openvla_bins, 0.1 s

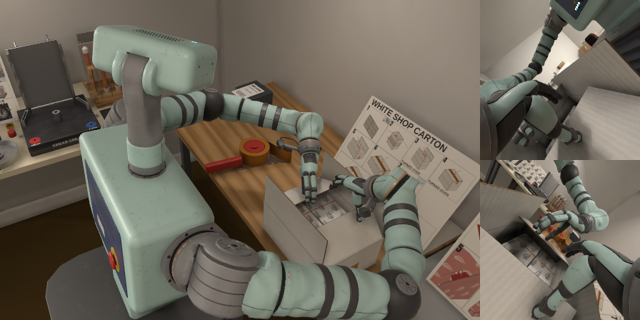R 277 111 1151, -9 65 76, -48 -70 54, 81, tips 13 -19 99, 18 95 101, 4 96 102. L 182 95 1182, 1 98 21, -2 -21 98, 66, tips 13 2 104, 17 -76 105, 4 -76 105. Base. Camera 997, 0 -77 -64

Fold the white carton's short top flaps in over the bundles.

125 133 139 123 130 124 255 128 128 128 128 128 128 128 128 128 129 136 131 128 128 128 186 128 126 128 128 128 128 128 128 128 128 128 128
